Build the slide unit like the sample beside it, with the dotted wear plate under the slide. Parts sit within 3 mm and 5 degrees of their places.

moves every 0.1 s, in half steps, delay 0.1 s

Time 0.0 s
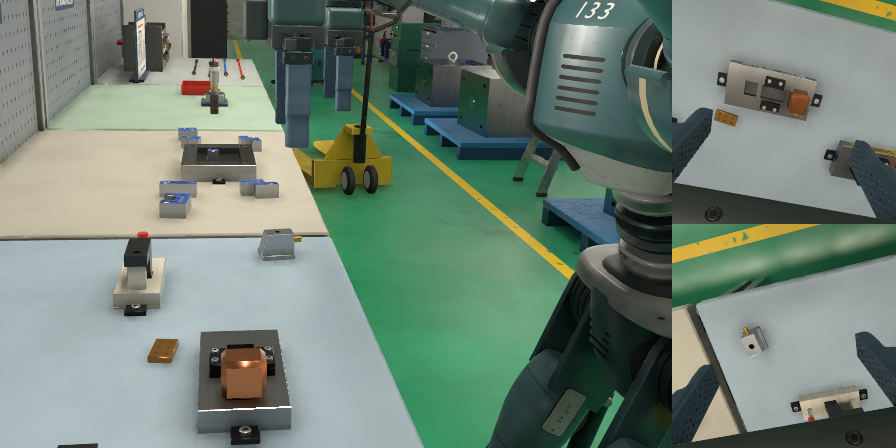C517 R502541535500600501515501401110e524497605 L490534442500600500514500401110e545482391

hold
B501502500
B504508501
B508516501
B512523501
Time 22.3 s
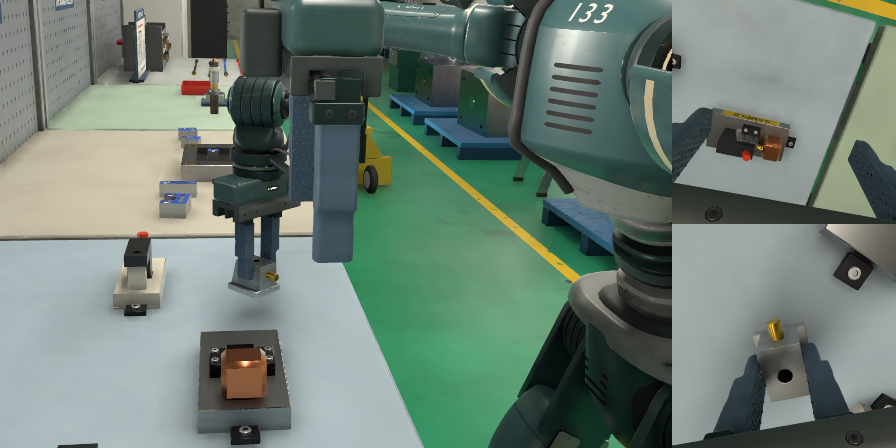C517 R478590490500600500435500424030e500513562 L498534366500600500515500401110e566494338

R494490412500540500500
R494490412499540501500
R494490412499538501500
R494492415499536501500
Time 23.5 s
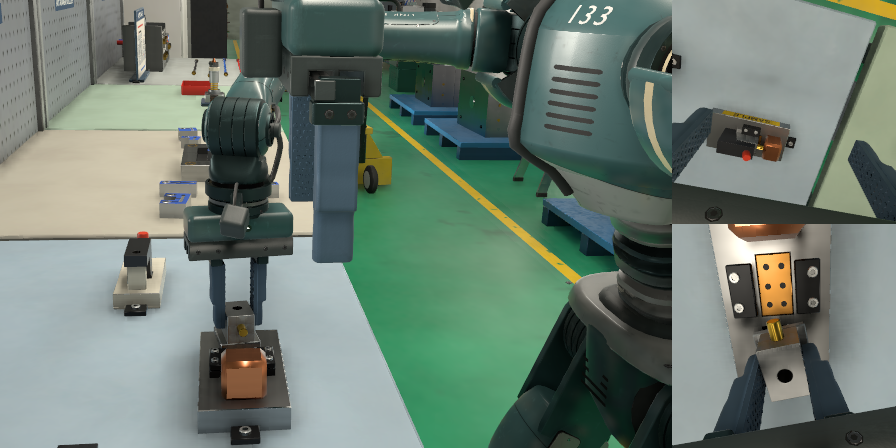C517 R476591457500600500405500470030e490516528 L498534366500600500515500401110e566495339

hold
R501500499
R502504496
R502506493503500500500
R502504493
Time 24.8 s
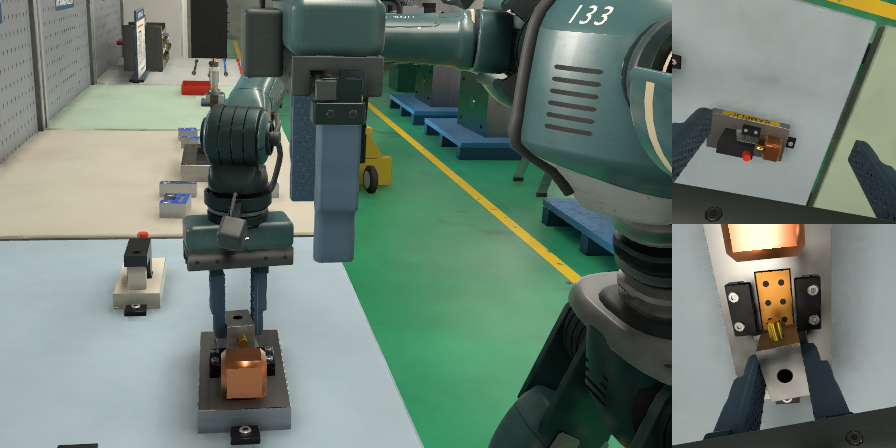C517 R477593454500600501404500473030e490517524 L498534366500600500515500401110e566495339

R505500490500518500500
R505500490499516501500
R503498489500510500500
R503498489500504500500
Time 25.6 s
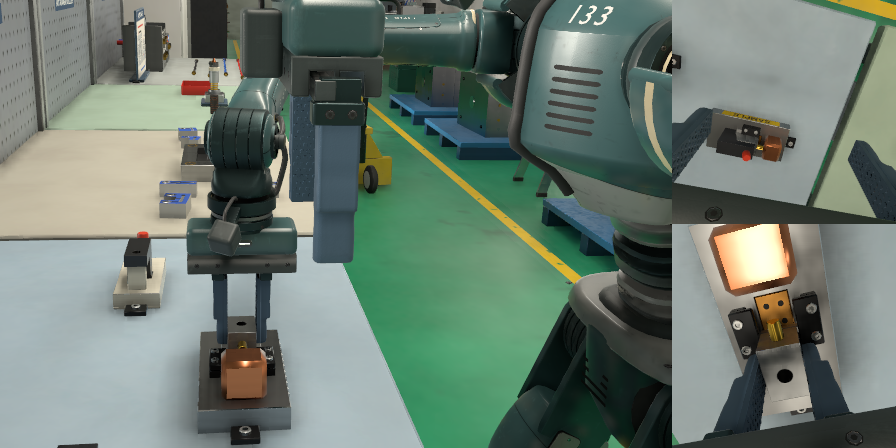C517 R478593449500600501401500485030e490517521 L498534366500600500515500401110e566495338

R500500489
R502500490
R503500489
R502500487
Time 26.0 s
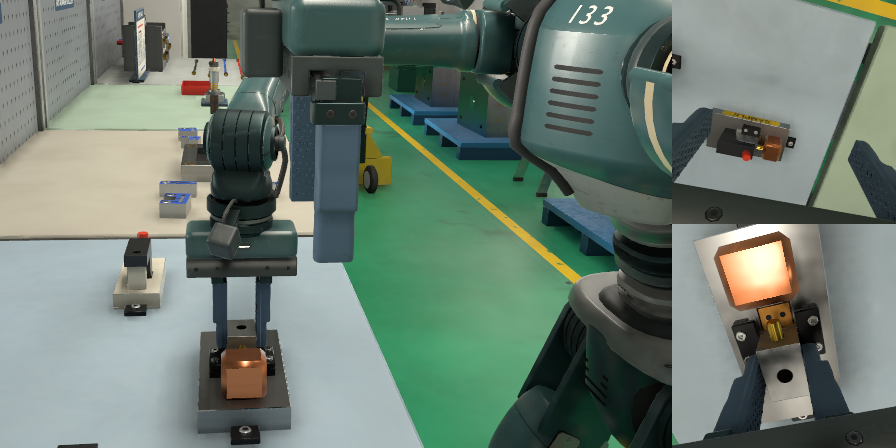C517 R478593447500600501401500485030e490517518 L498534366500600500515500401110e566495339

R502500487
R503500489
R503500489
R502500490
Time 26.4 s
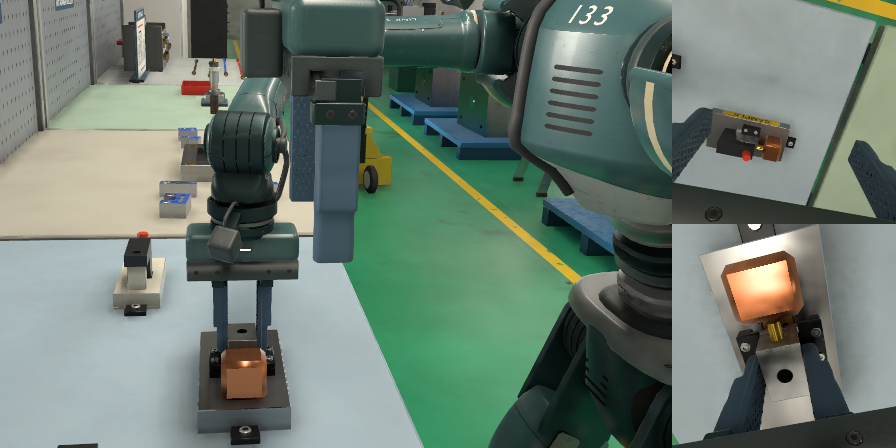C517 R479593445500600501401500485030e490518516 L498534366500600500515500401110e566495338

R502500493
hold
hold
hold
R500498500
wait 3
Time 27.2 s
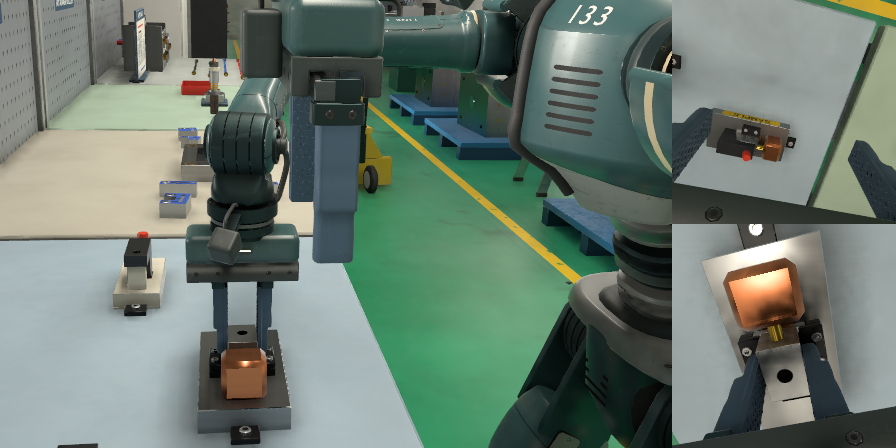C517 R479593444500600501401500485030e490518515 L498534366500600500515500401110e566495338

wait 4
R500500500500500500510
hold
hold
hold
R500498500
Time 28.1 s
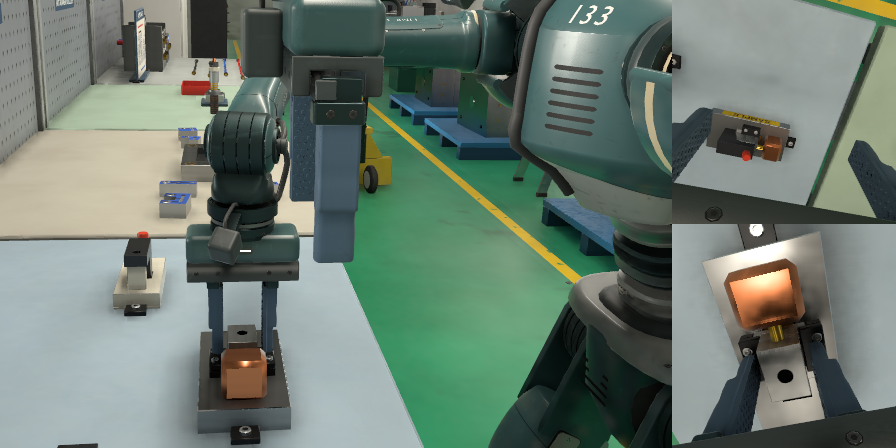C517 R479593444500600501401500485040e490518515 L498534366500600500515500401110e566495338

R500492500
R501480499
R498464504
R491454514500500500520
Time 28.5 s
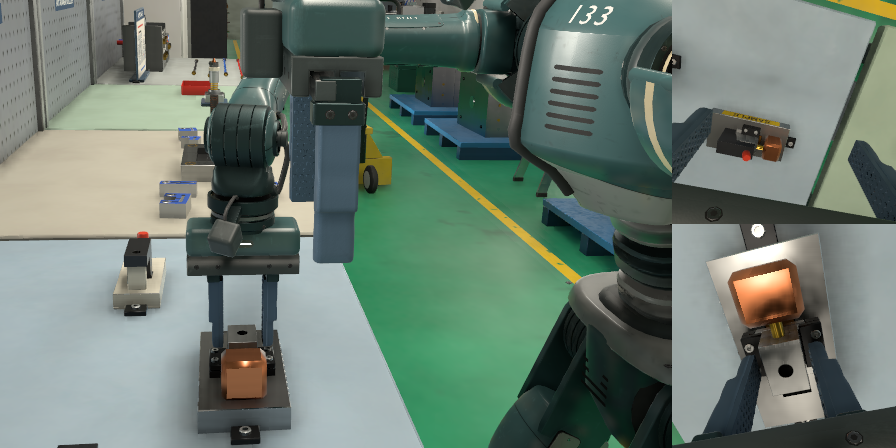C517 R479590444500600501401500485040e490517515 L498534366500600500515500401110e566495338

R472466543
R457484571
R443494589
R443494592
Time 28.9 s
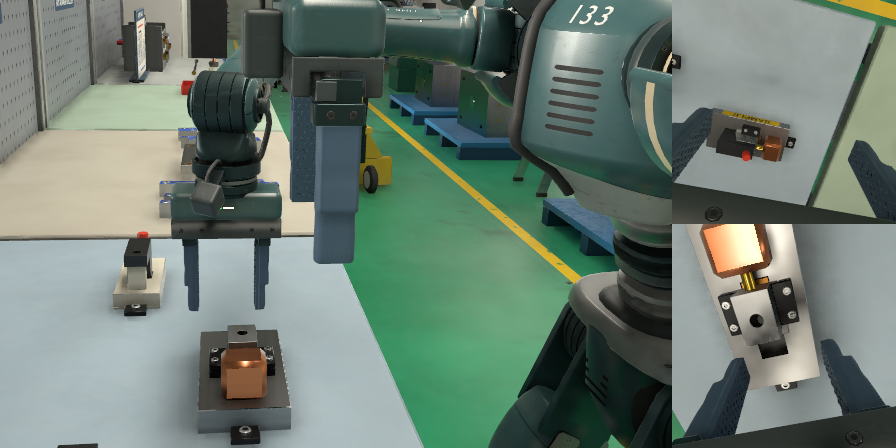C517 R472584454500600501401500485060e490513523 L498534366500600500515500401110e566495339

R443492592
R443492592500500500500
R443494592
R443496592
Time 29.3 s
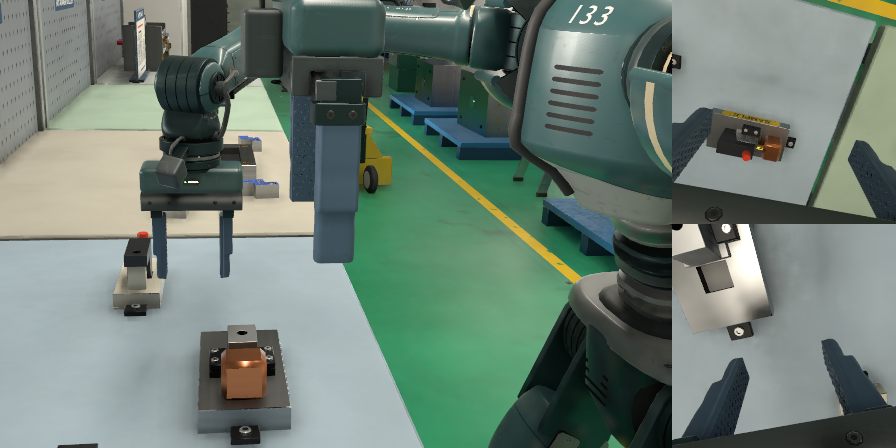C517 R460583473500600501401500485060e491513538 L498534366500600500515500401110e566495339

R443494592500500500500
R443494592
R443494592
R445494590e514494533
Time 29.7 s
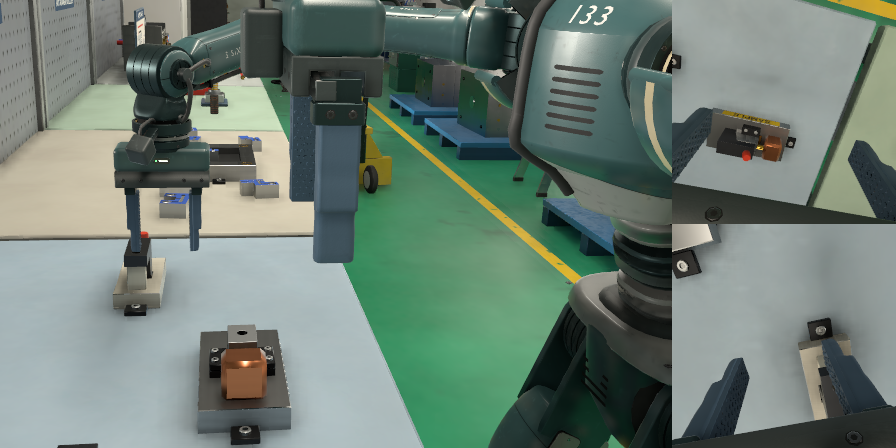C517 R448582492500600500401500485060e494513549 L498534366500600500515500401110e566495339

R445498587499500501500
R448506582
R466532554
R485554525
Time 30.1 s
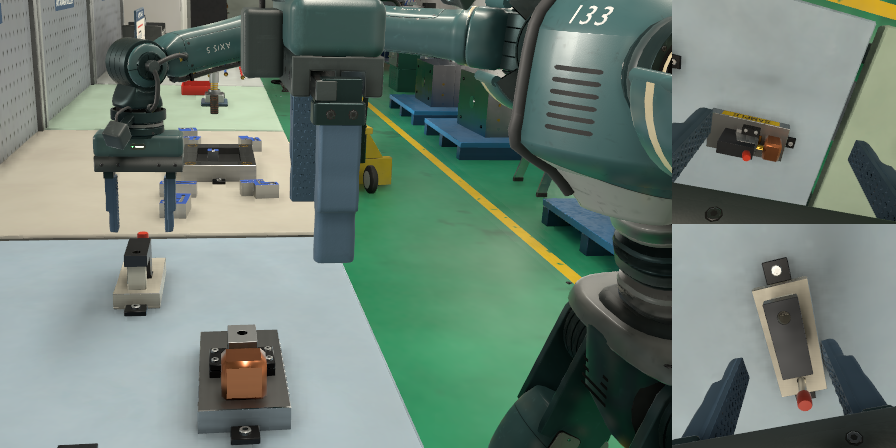C517 R437582509500600500401500485060e496513554 L498534366500600500515500401110e566495339

R496552504
R499534499
R501516499
hold
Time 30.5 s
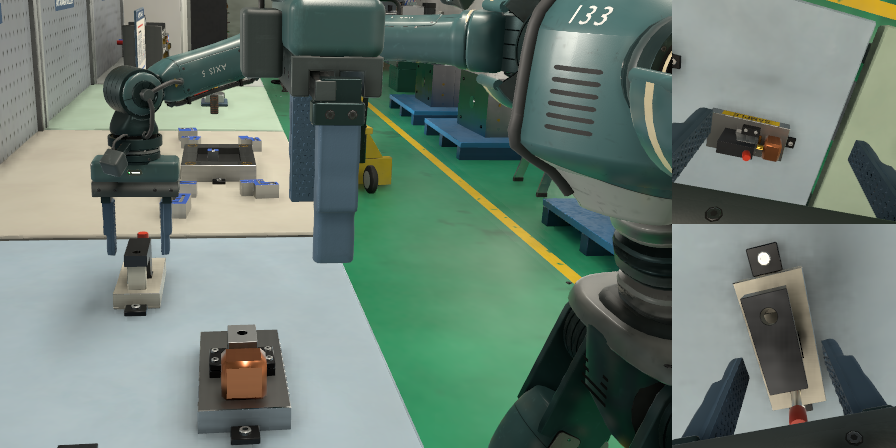C517 R436591510500600500401500485060e496518554 L498534366500600500515500401110e566495338

R500500500
hold
R499500499500498500485
R500500497500500500500
R500500497
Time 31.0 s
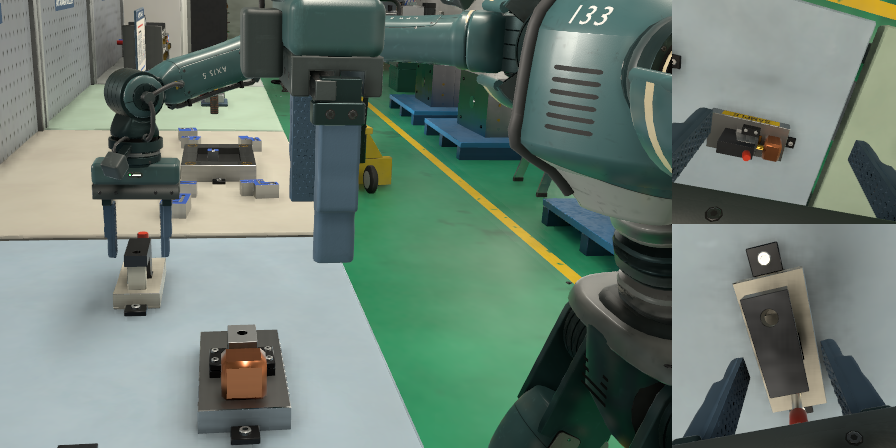C517 R436592510500600500401500484054e496518554 L498534366500600500515500401110e566495339

R500500497
hold
R500500500500500500460
R500500500500500500460
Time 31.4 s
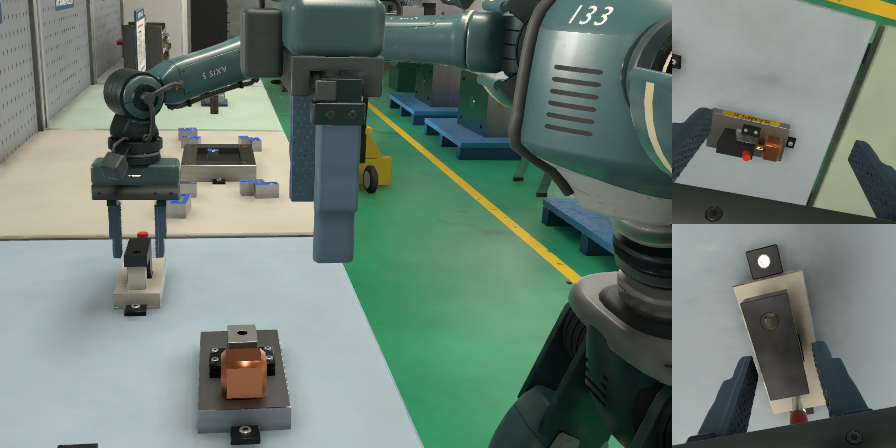C517 R436592510500600500401500485041e495519553 L498534366500600500515500401110e566495339

R500500500500500500464
hold
hold
R500490500
R500476500
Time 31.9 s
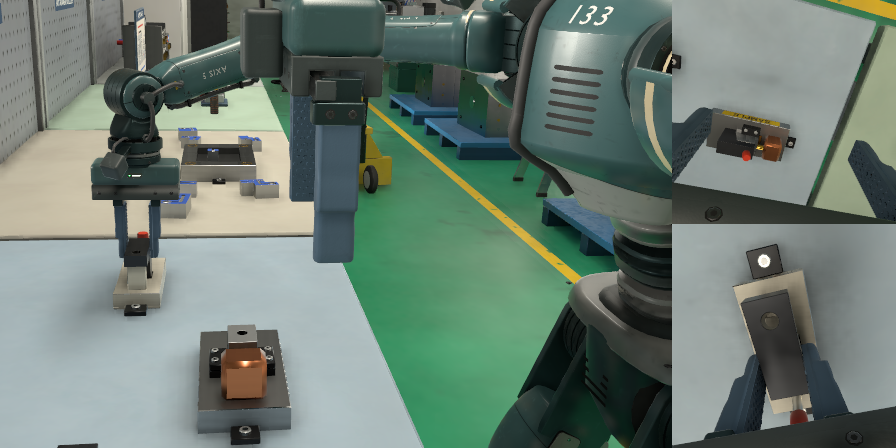C517 R436592510500600500401500485029e495519553 L498534366500600500515500401110e566495339

R499452499
R502434496
R509416486
R521414472
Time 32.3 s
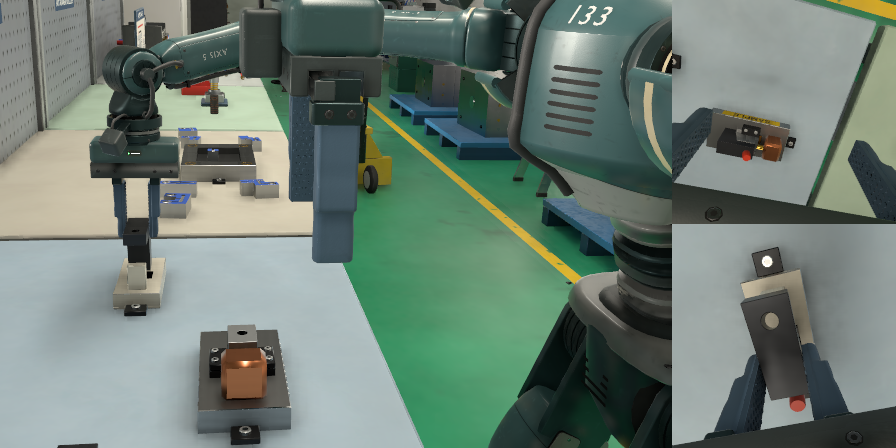C517 R437582510500600500401500485029e496515554 L498534366500600500515500401110e566495339

R539444445
R556484420
R565506406e490492474
R565508406e488494470
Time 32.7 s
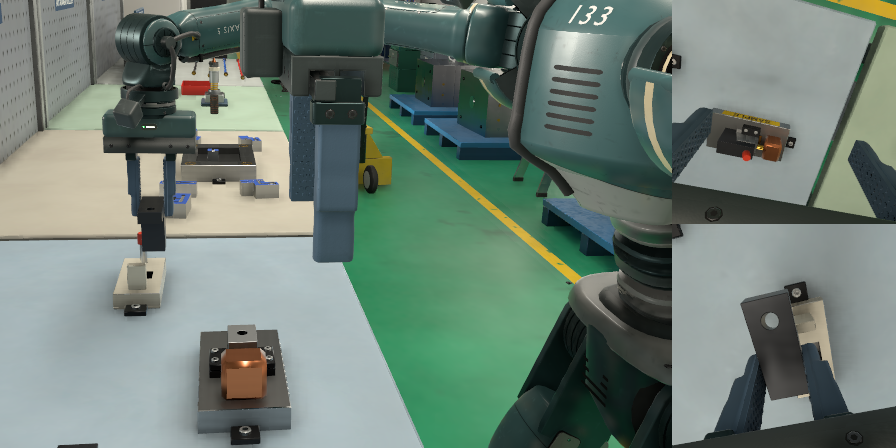C517 R445574497500600500401500485029e496510554 L498534366500600500515500401110e566495339

R565508409e486496461
R565510409e485498454
R565510409e486500453
R565510409e485498443
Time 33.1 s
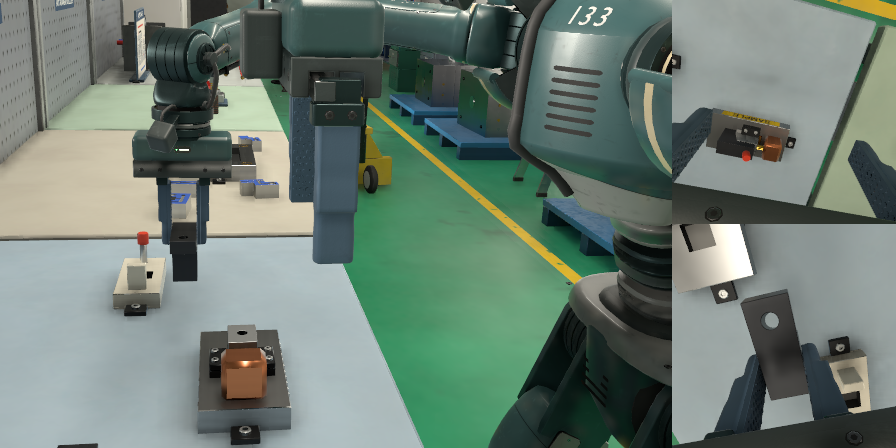C517 R459576478500600500401500485029e493509546 L498534366500600500515500401110e566495339

R565510409
R564510410
R556510420
R546514435
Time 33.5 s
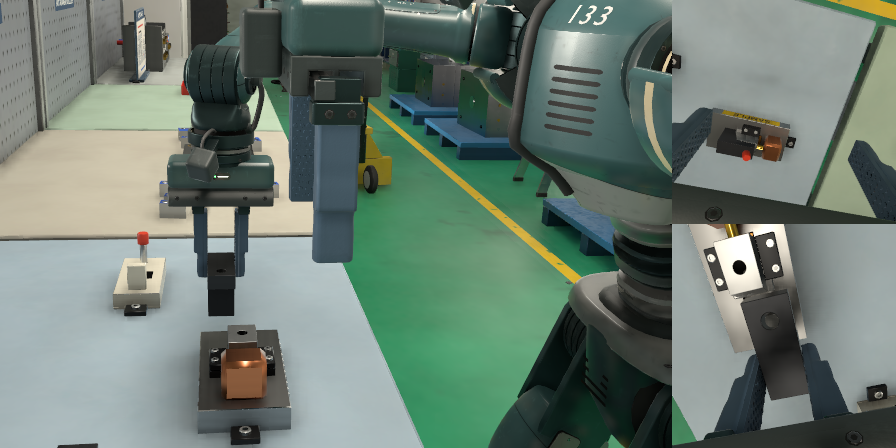C517 R473579460499600500401499485029e491509533 L498534366500600500515500401110e566494339

R528518463
R510520488
R500512500
hold
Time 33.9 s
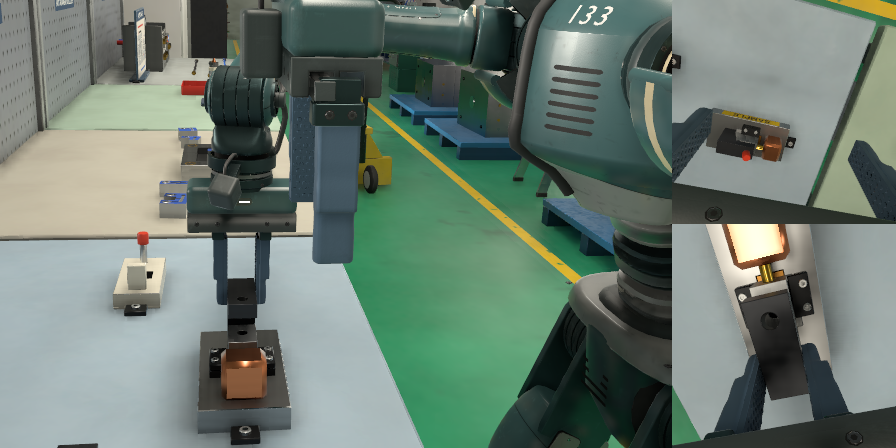C517 R477584453500600500401499485029e490512526 L498534366500600500515500401110e566495339

hold
hold
R500498500
R501502501501500499500
R501506501
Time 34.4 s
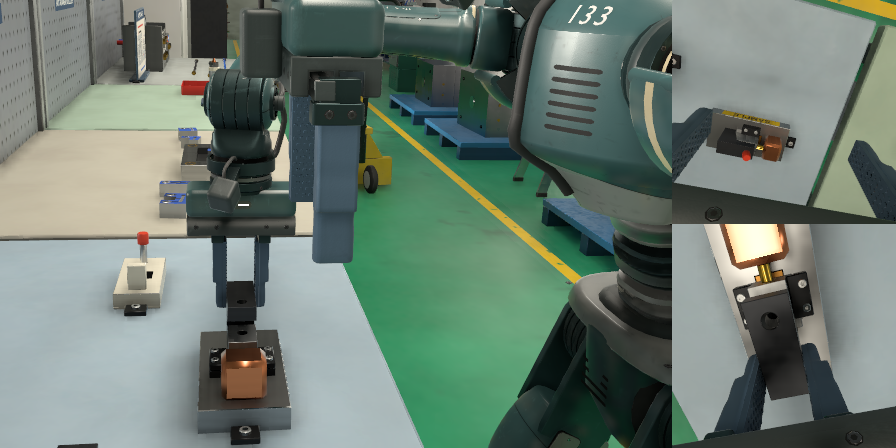C517 R477584453500600500401500485029e490512526 L498534366500600500515500401110e566495338

R500508500
R500508500
R500508500
R500508500
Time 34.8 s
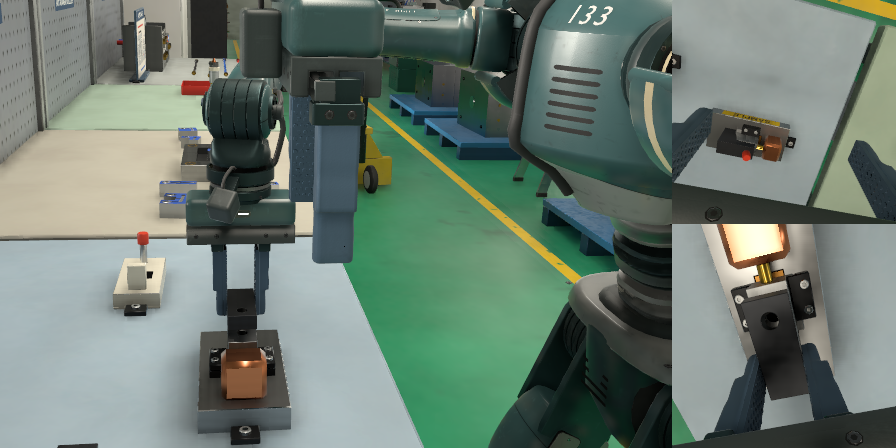C517 R477587453500600500401500485029e490513525 L498534366500600500515500401110e566495338

R500508500
R500506500
R500506500
R500504500
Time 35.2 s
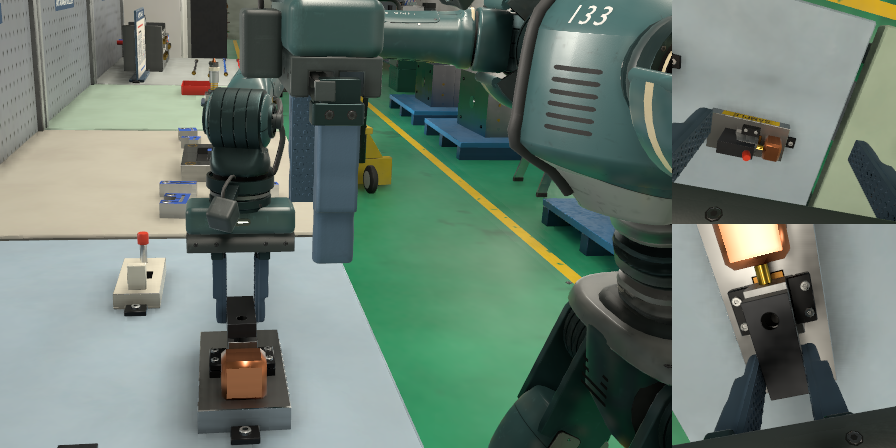C517 R477589453500600500401500485029e490515525 L498534366500600500515500401110e566495338

hold
hold
R501502501500500500510
hold
hold
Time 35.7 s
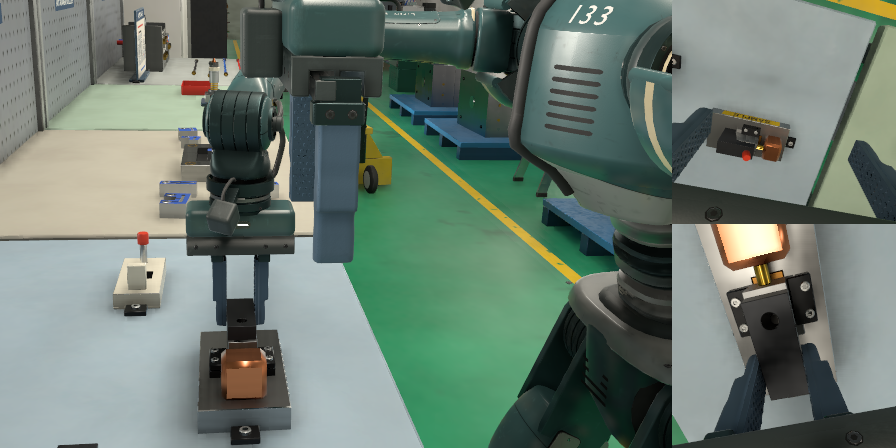C517 R477589453500600500401500485031e490515525 L498534366500600500515500401110e566495338

R500502500
R500496500
R500486500
R500468503
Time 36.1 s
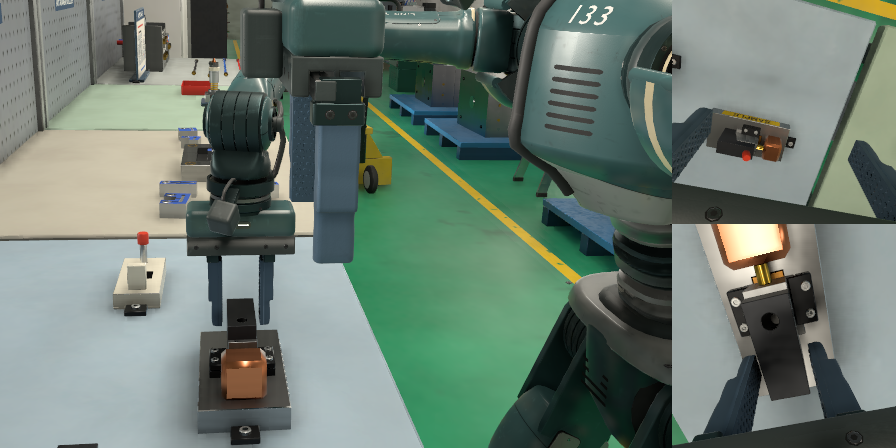C517 R477589453500600500401500485039e490515525 L498534366500600500515500401110e566495338

R496454507
R484456526
R467478558
R450496585
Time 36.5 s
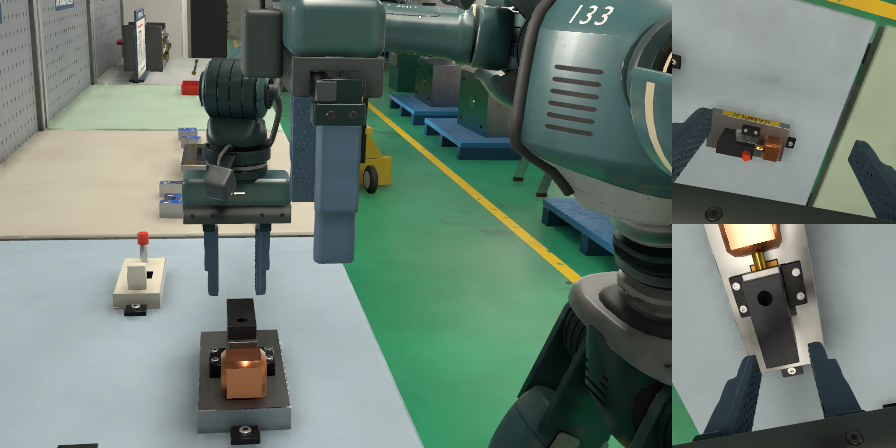C517 R475581457500600500401500485039e490511528 L498534365500600500515500401110e566495338

R443502594
R443502597
R444502596
R444500596e518498557
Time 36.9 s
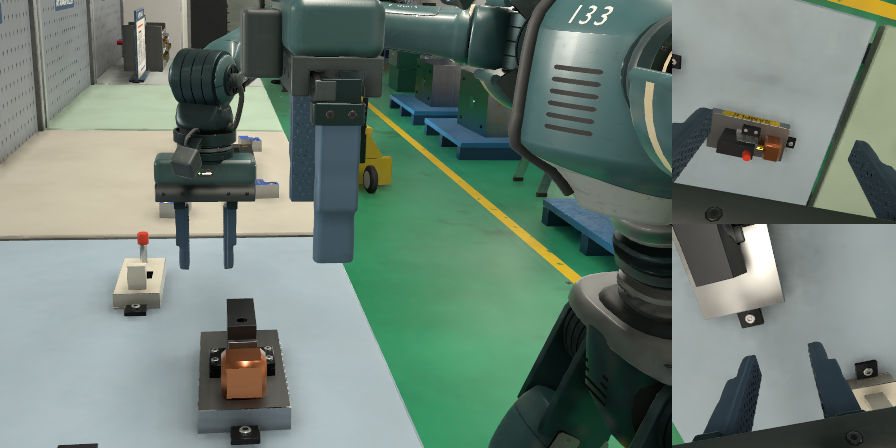C517 R464581476500600500401500485039e492511542 L498534366500600500515500401110e566495338

R443500594e519498553
R443500594e518500546
R446502594e518506543
R444502596e517504536
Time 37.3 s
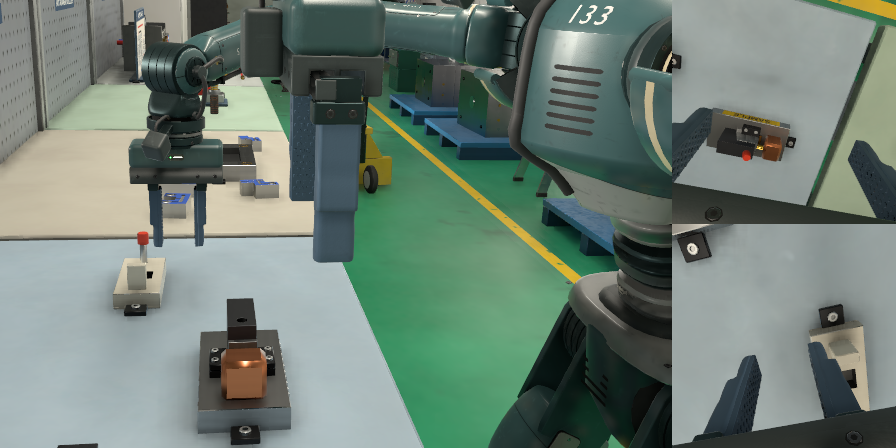C517 R452581496500600500401500485039e496512553 L498534366500600500515500401110e566494338

R444500596
R443502594
R443500594
R454516579499500501500
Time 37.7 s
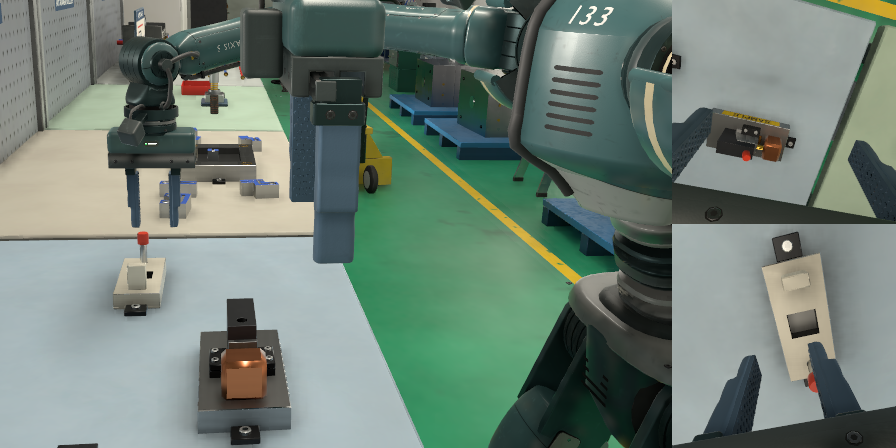C517 R440582515501600500401501485039e499513560 L498534366500600500515500401110e566495338

R471538551
R486550524
R494542508
R497524500
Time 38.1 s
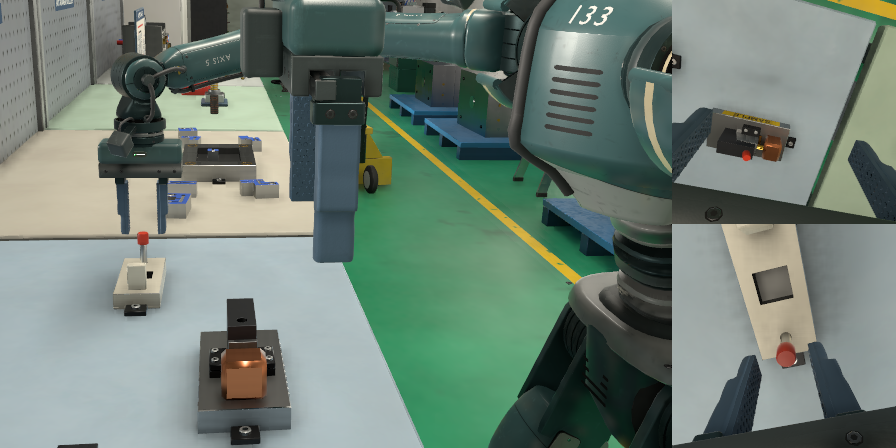C517 R434589525500600500401500485039e499517561 L498534366500600500515500401110e566495339

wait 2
R500500500
hold
R500500500500502500491
hold
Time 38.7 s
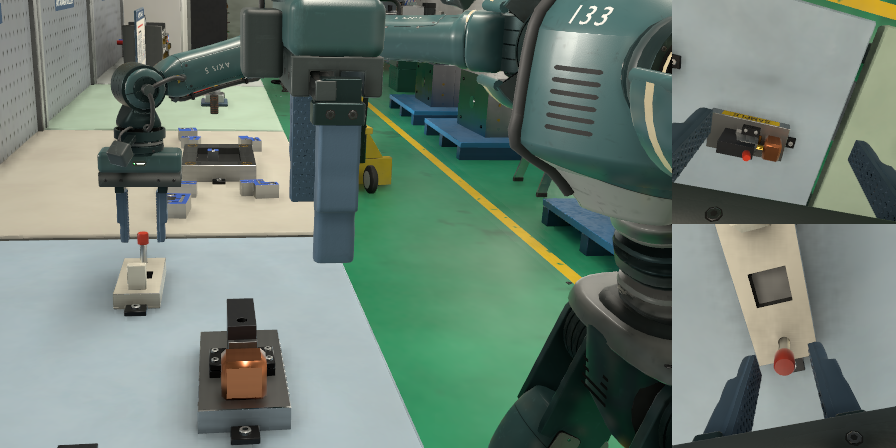C517 R434591525500600500401500485039e499518560 L498534366500600500515500401110e566495339

R499500499500500500462
hold
hold
hold
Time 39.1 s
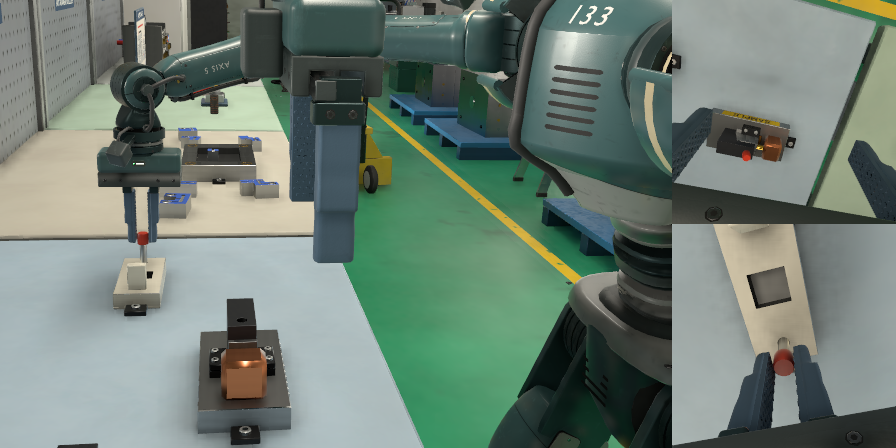C517 R434591525500600500401500485016e499518560 L498534366500600500515500401110e566495339

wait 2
R500496500
R500486500
R500468500
R501452501503500500500
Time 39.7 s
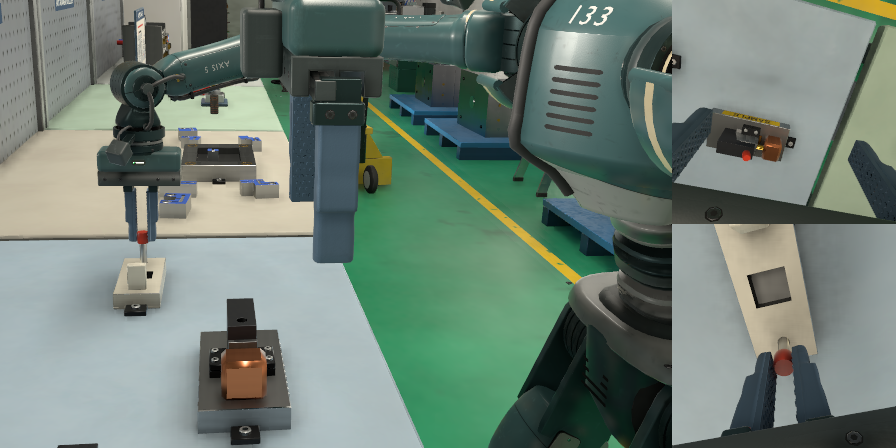C517 R434590525500600500401500485015e499518560 L498534366500600500515500401110e566495339

R507442490
R517438468506500500500
R529448443507500502500
R539468419508500500500e491468476
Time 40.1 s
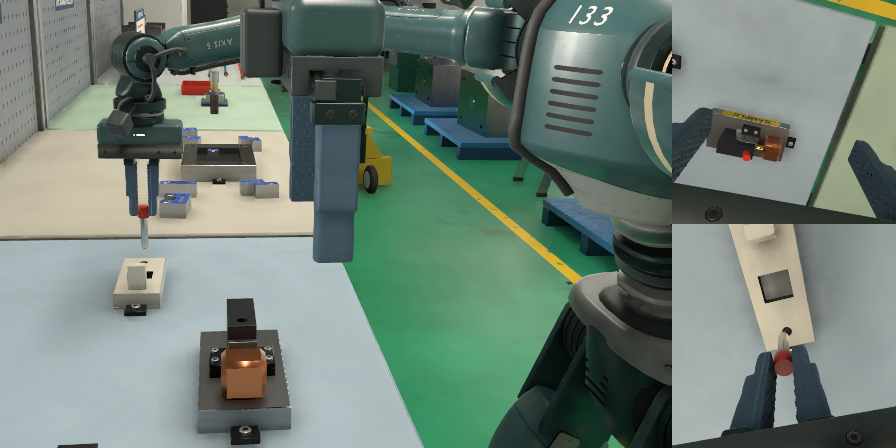C517 R436579522500600502401500485015e499513561 L498534366500600500515500401110e566495339

R546482408507500499500e486478467
R547486404506500500500e483482461
R548484405506500500500
R550486407506500500500
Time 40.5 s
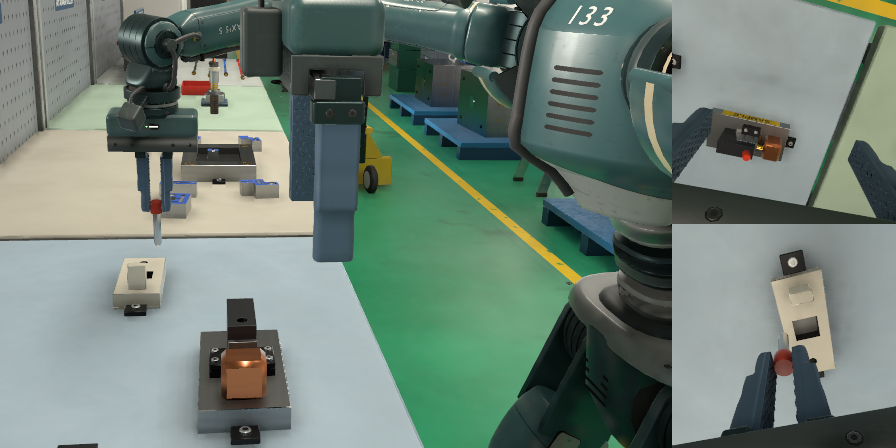C517 R444574505499600507401500485015e497508555 L498533366500600500515500401110e566494339

R547484404506500500500
R547486404507500502500
R548484405508500500500
R548484405506500500500
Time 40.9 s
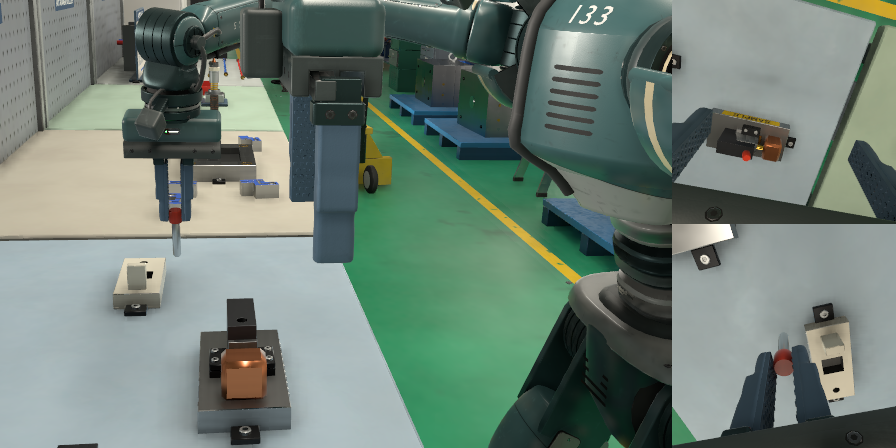C517 R455571485498599512401500485015e493505543 L498534366500600500515500401110e566495339

R548484405506500500500
R548486405506500500500
R548486405508500500500
R546484405507500502500
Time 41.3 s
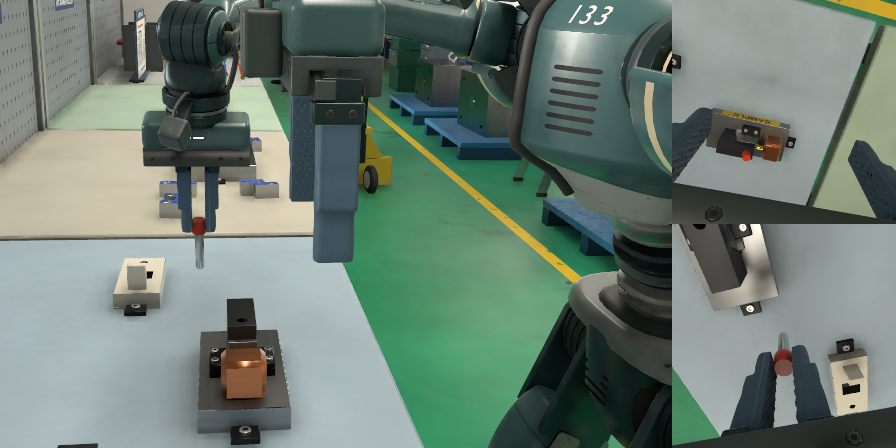C517 R465567466498599517401500485015e491503527 L498534366500600500515500401110e566494339

R546484405506500500500
R547484407506500500500
R542498422506500500500
R532518446507500502500
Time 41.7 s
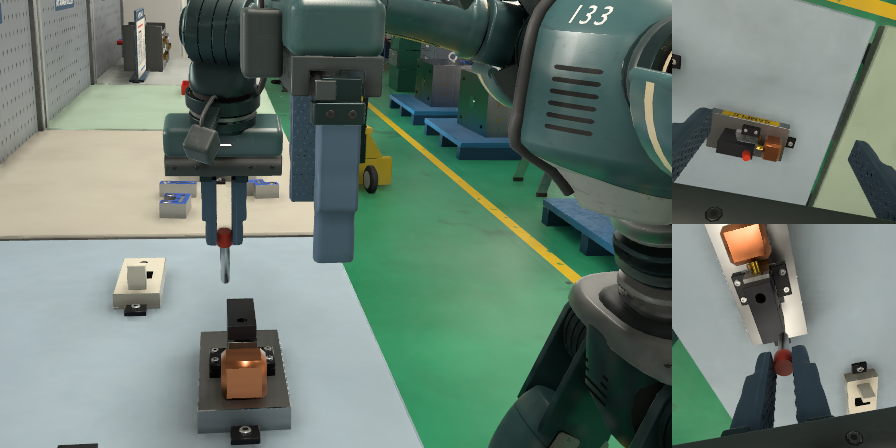C517 R475564446497597522401500486015e493502507 L498534366500600500515500401110e566494339

R516530474
R506530495
R498520504500500500500
R498510504
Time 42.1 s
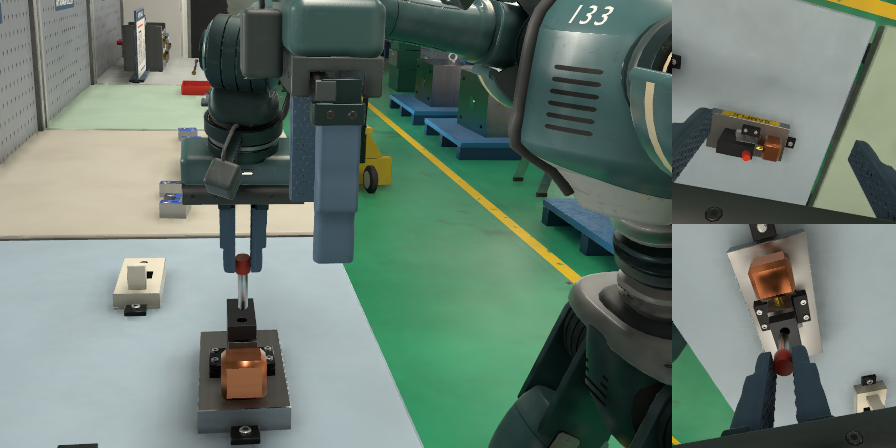C517 R479569439496597525401500486015e495505498 L498534365500600500515500401110e566495339

hold
hold
hold
R500502503
R500504503e500496500
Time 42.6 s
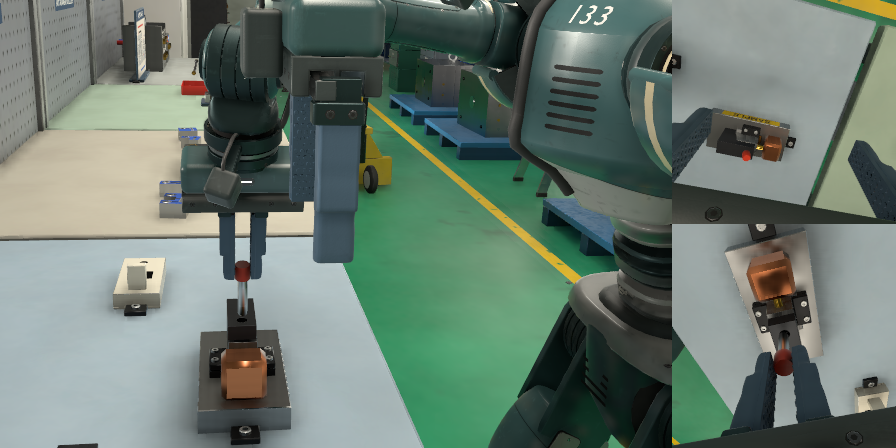C517 R479570439496597525401500485015e495505499 L498534366500600500515500401110e566495338

R500508506501500501500e500496500
R498508504
R498510504
R500510503
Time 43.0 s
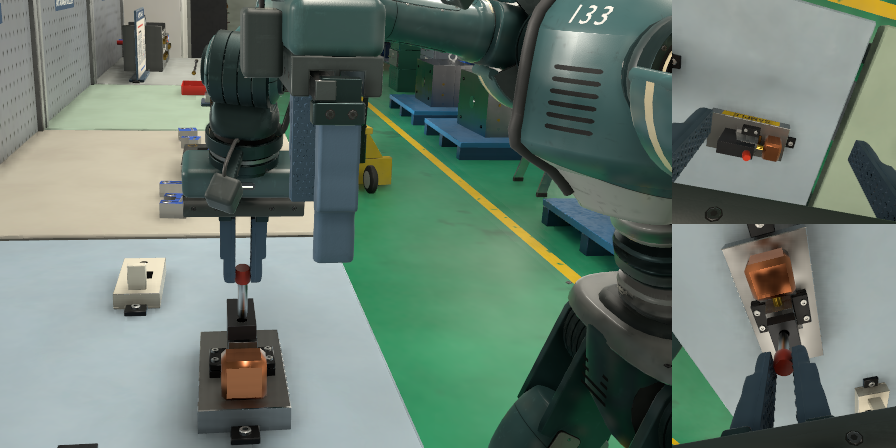C517 R479571440496596526401500485015e495505499 L498534366500600500515500401110e566494338

R500512503
R500512503
R500512503
R500510503
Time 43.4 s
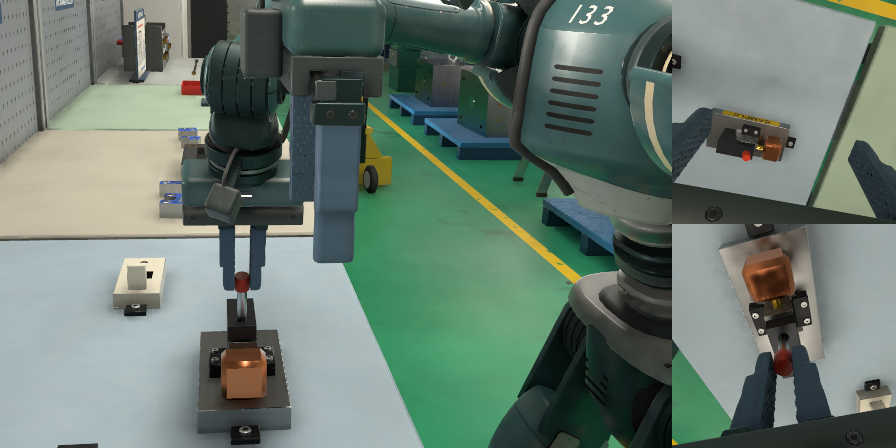C517 R479574441496596526401500485015e494506499 L498534366500600500515500401110e566494338

R500510503
R500510503
R500510503
R498510504
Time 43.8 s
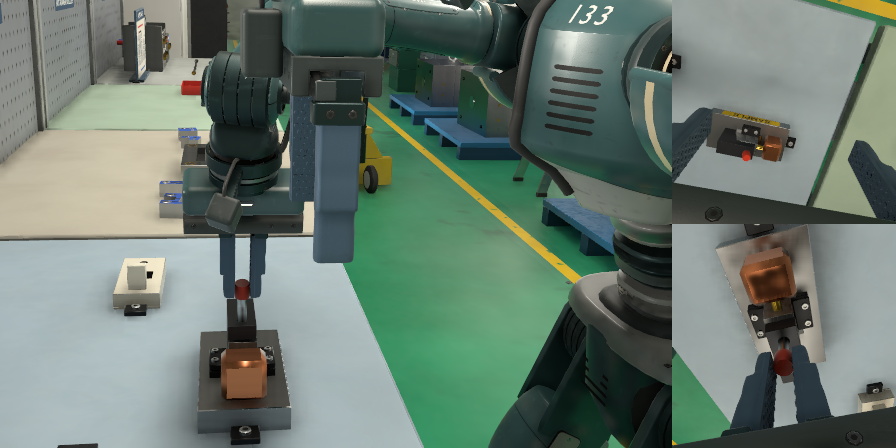C517 R479576442496596526401500485015e494507500 L498534366500600500515500401110e566494338

R498512504
R500512503
R500512503
R500510503
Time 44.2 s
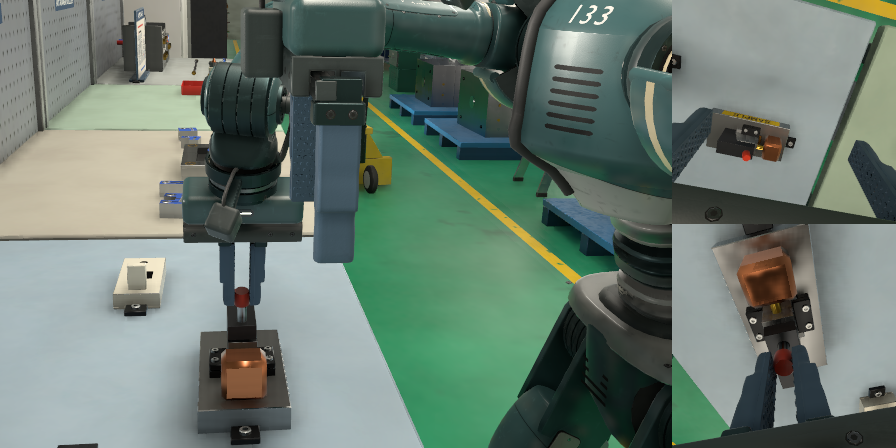C517 R479578442496597526401500485015e494508500 L498534366500600500515500401110e566494338

R500510503
R498510504
R498510504
R498510504
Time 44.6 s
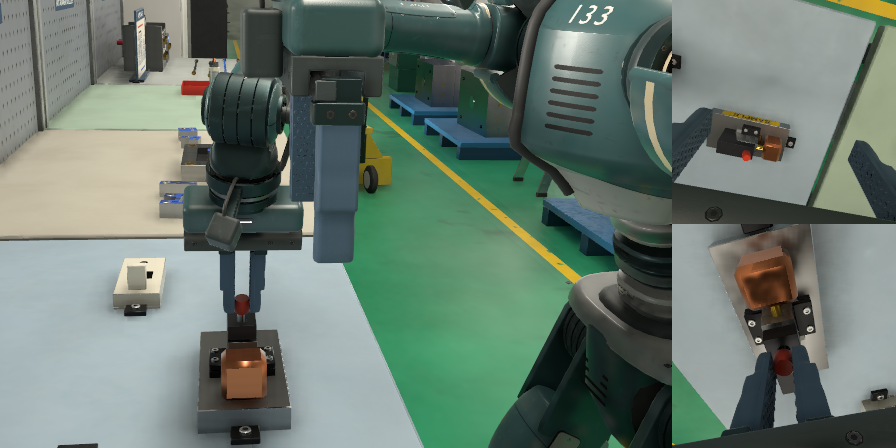C517 R479581443496597526401500485015e493509501 L498534366500600500515500401110e566494338

R500512503
R500512503
R500508503
hold
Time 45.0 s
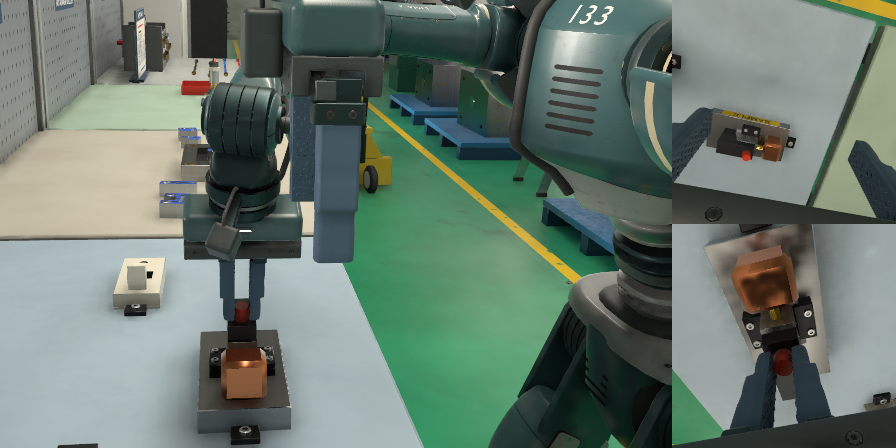C517 R479583443496597526401500485015e493511501 L498534366500600500515500401110e566494338

hold
R499502501500500500510
hold
hold
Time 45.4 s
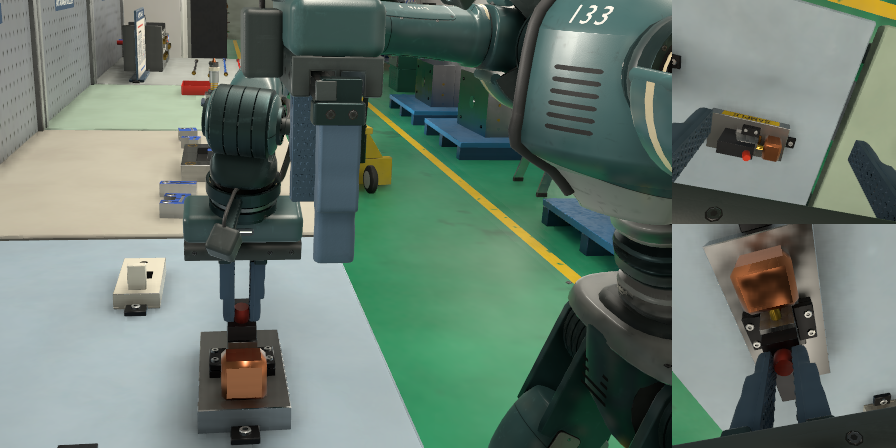C517 R479583444496597526401500485019e493511501 L498534366500600500515500401110e566494338

hold
R501496499
R502488496
R503474492
R505458487
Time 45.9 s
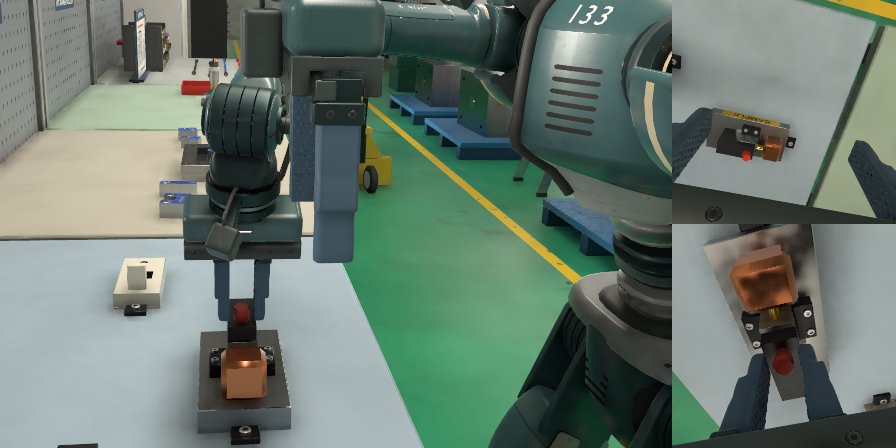C517 R479582443496597526401500485025e493510501 L498534366500600500515500401110e566494338

R513444482501500499535
R526432473
R535432470500500500500
R533440471
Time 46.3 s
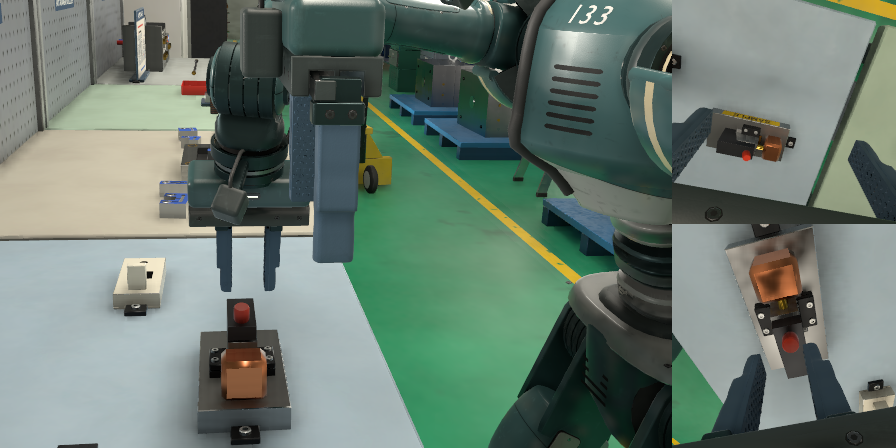C517 R481572440496596526401500485036e495505499 L498534366500600500515500401110e566494338

R528456480
R517470486
R510484493
hold
